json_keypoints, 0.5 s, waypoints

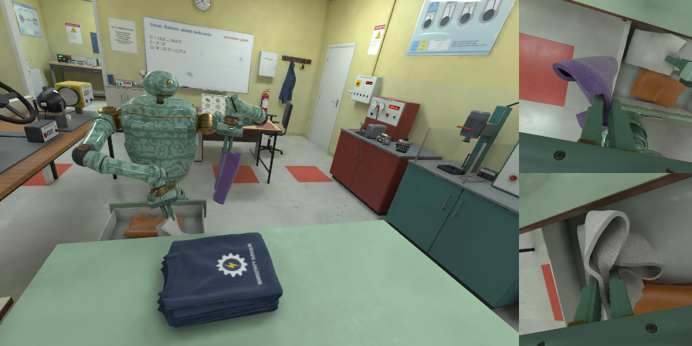R 541 66 798, 26 30 -92, 3 -95 -31, 11. L 441 314 1091, 14 -9 -99, 1 -100 9, 8. Base. Camera 1447 147 1459, -86 29 -41, 26 96 13
{"right": {"points": [509.4, 29.2, 908.4, 540.1, 80.2, 803.1, 541.0, 50.8, 793.6]}, "left": {"points": [424.3, 324.0, 1209.0, 440.8, 299.6, 1091.8, 440.5, 327.8, 1089.3]}, "base": [0.0, 0.0, 0.000]}

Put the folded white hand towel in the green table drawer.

{"right": {"points": [524.3, -77.2, 824.7, 548.6, -21.1, 720.5, 548.4, -45.7, 710.6]}, "left": {"points": [424.2, 323.8, 1209.1, 440.7, 300.9, 1091.8, 440.5, 326.5, 1089.5]}, "base": [0.0, -0.1, 0.000]}
